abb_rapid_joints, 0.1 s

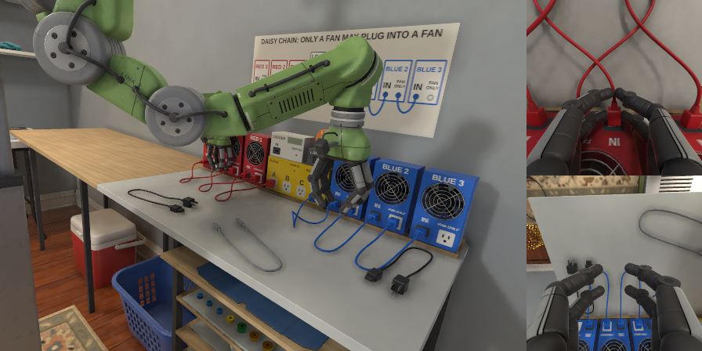R joints 44 -25 73 68 122 149 -14, 366 -455 154, 9 0 -100, 0 100 0, 30, tips 18 -23 146, 18 23 147, -18 23 147, -18 -23 146. L joints -1 27 23 46 142 114 53, 626 191 48, 4 0 -100, 0 100 0, 0, tips 19 7 147, 18 -9 147, -18 -15 146, -18 16 145. Torso joints 763. Base. Camera -168 -702 344, 74 62 -26, 65 -75 9
T_ROB_R: MoveAbsJ [44.2,-24.6,73.3,68.3,122.3,149.5,-14.1], vmax, fine, tool0;
T_ROB_R: g_MoveTo 30.1;
T_ROB_R: Set_thumb [18.4,-23.1,146.3];
T_ROB_R: Set_index [18.4,22.9,147.0];
T_ROB_R: Set_middle [-18.4,23.4,146.6];
T_ROB_R: Set_ring [-18.4,-23.1,146.4];
T_ROB_L: MoveAbsJ [-0.6,27.1,22.6,46.2,142.4,114.3,52.8], vmax, fine, tool0;
T_ROB_L: g_MoveTo 0.0;
T_ROB_L: Set_thumb [18.8,7.0,147.3];
T_ROB_L: Set_index [18.4,-8.6,146.9];
T_ROB_L: Set_middle [-18.4,-15.3,145.6];
T_ROB_L: Set_ring [-18.4,15.9,145.5];
Set_torso [763.1];
Set_base [0.0,0.0,0.0];

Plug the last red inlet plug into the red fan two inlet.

T_ROB_R: MoveAbsJ [44.0,-24.2,73.1,68.0,122.2,149.4,-13.9], vmax, fine, tool0;
T_ROB_R: g_MoveTo 30.3;
T_ROB_R: Set_thumb [18.4,-23.4,146.1];
T_ROB_R: Set_ring [-18.4,-23.5,146.0];
T_ROB_L: MoveAbsJ [-0.6,30.2,20.5,44.0,143.5,112.0,53.8], vmax, fine, tool0;
T_ROB_L: Set_thumb [18.5,-24.2,126.8];
T_ROB_L: Set_index [18.4,33.6,115.7];
T_ROB_L: Set_middle [-18.4,23.6,121.0];
T_ROB_L: Set_ring [-18.4,-23.3,121.8];
Set_base [0.1,0.1,0.0];
